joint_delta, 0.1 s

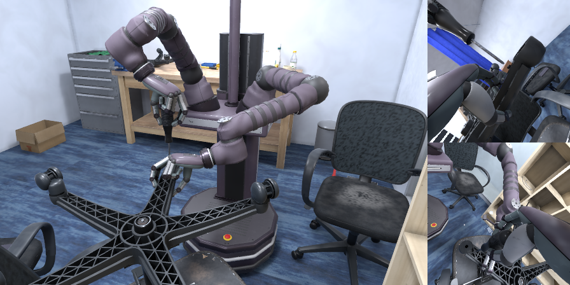R joints -20 49 -4 54 20 82 -90, 646 -12 1075, 1 -1 -100, -27 96 -1, 27, tips 16 18 140, 24 60 140, 5 61 140, -9 37 57, -23 36 52. L joints 38 71 60 89 -4 13 -100, 723 1 884, 46 -44 -77, -19 80 -57, 44, tips 16 -9 140, 25 -66 142, 6 -70 141, -9 -36 58, -23 -36 52. Torso joints 541. Camera 1365 404 1370, -86 -32 -41, -34 94 0

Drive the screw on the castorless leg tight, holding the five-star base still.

R515532524451482562446485t500526493i498487496m501488494r500500500l500500500 L499498499501500500500485t500468493i498515496m500517493r500500500l500500500
